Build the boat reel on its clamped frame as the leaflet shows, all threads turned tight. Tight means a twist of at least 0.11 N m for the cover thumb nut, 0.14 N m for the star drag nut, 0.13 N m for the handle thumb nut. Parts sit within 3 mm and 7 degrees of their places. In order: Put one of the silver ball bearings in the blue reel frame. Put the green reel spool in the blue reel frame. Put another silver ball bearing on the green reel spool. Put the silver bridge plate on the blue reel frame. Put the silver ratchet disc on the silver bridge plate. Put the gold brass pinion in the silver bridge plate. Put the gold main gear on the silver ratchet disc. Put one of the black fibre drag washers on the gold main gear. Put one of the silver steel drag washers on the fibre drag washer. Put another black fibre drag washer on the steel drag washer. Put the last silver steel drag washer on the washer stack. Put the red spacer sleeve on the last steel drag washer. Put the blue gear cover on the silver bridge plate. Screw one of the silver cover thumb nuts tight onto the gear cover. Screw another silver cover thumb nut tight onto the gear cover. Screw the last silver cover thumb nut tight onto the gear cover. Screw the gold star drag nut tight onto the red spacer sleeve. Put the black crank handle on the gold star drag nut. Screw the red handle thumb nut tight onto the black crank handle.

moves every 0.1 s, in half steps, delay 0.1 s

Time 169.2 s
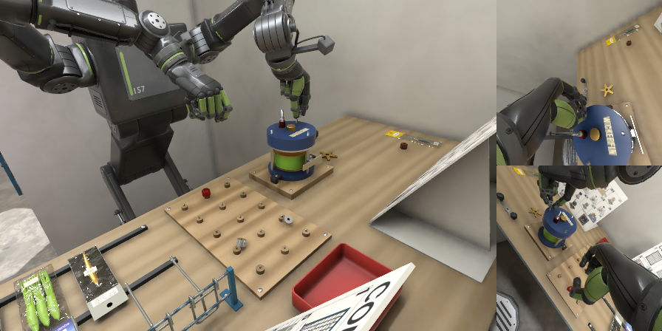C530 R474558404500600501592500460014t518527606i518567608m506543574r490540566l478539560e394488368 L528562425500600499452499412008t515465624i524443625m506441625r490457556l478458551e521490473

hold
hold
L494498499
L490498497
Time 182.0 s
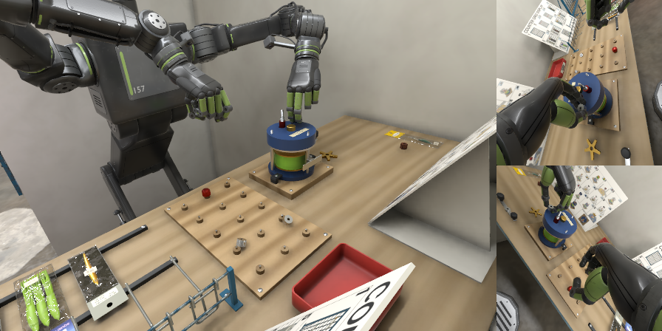C530 R474558404500600500592500460014t518527606i518567608m506543574r490540566l478539560e394488368 L527565425501600499530500595009t516465624i524441625m506441625r490457556l478458551e537516521

L499494498500454500500t500501500i500498500m500499500
L498488501500430500500t500503500i500496500m500496500
L497486500500420500500t500503500i500496500
L497486500500416500500
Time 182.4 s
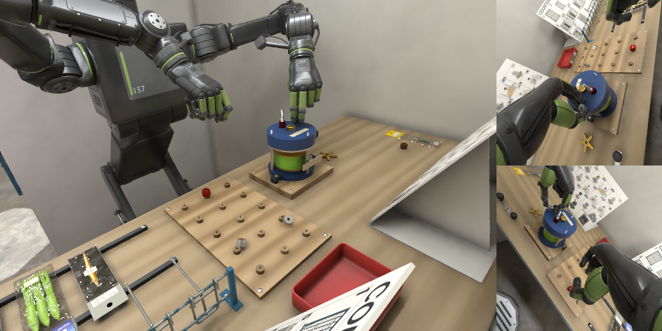C530 R474558404500600501592500460014t518527606i518567608m506543574r490540566l478539560e394488368 L527564425500600500499500600013t516467625i524439625m506439625r490457556l478458551e536514523

L496488498499416498500t500502500i500499500r500501502l500501501
L496492498499410498500m500499500r500502504l500501503
L496494498500402500500r500501503l501502506
L496496498500396500500r500501506e493462401
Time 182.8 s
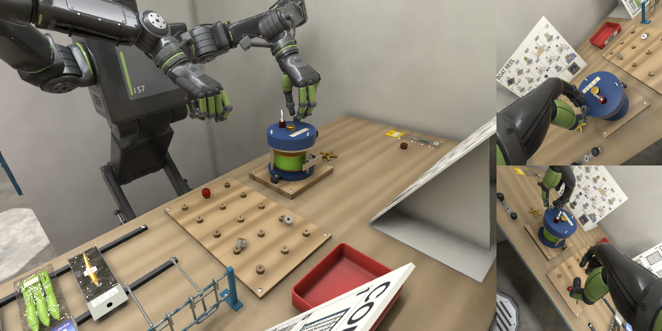C530 R474558404500600500592500460014t518527606i518567608m506543574r490540566l478539560e394488368 L527562425500600500439500579019t516470625i524436625m506437625r490458558l478459552e536509517

L496498498499392498500t499501500l500500502
L496498498499392498500r500501505l500500502e480470391
L494500499501390502500r500500502l501501502e471466395
L496502501503390500500r500500502l501501503e458454402
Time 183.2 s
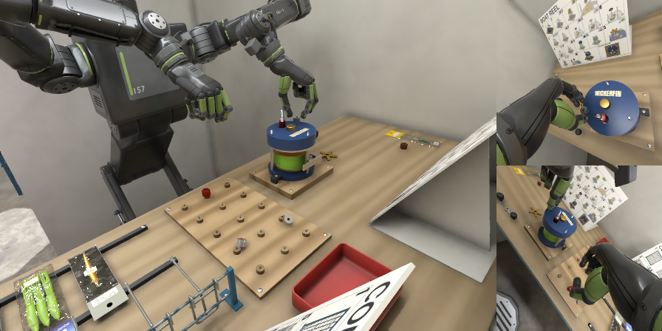C530 R474558404500600500592500460014t518527606i518567608m506543574r490540566l478539560e394488368 L527562424500600499401500513020t515471625i524436625m506436625r490460564l478460556e534502496

L497506502503392500500e453458411
L497508502502390499500e454470420
L498510501502390499500e463490433
L498508501500420500500e477500455
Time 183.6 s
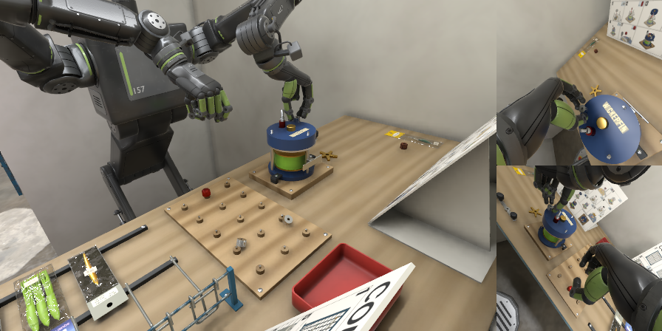C530 R474558404500600500592500460014t518527606i518567608m506543574r490540566l478539560e394488368 L527564424500600500424500435020t515471625i524436625m506436625r490460566l479461559e525494477

L498504501500464500500e490502480
hold
hold
Lt500498500i500501500m500502500
